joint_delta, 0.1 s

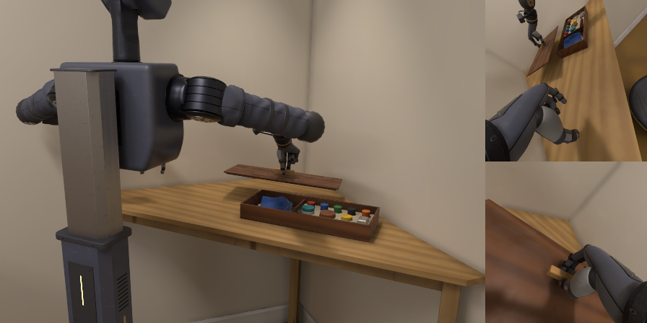R joints 69 43 -81 81 48 -55 50, 671 -255 119, 1 0 -100, 100 -4 1, 10, tips 13 35 123, 23 58 125, 7 60 126, -11 43 56, -22 42 51. L joints 49 69 -67 123 77 -48 -13, 415 192 129, 0 0 -100, -46 89 1, 40, tips 15 -9 125, 15 -84 125, 7 -43 74, -10 -40 66, -21 -39 60. Torso joints 747. Base. Camera -895 -743 550, 89 38 -24, 40 -92 1

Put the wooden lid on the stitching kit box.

R499540493545502504505490t503532484i498483493m498482491r500500500l501499500 L500501500501499501501499t500500500i500500500m500500500r500500500l500500500 B500500500
